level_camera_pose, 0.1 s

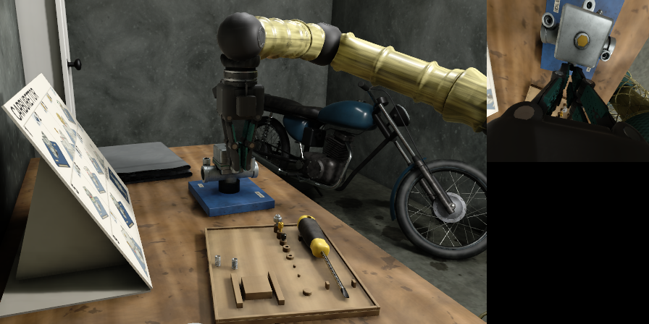R -6 236 819, -1 100 0, 95 1 30, 8. Camera 1164, 0 28 96, 100 -1 0
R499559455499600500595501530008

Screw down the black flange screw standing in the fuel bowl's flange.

R497559454499600500600501506012
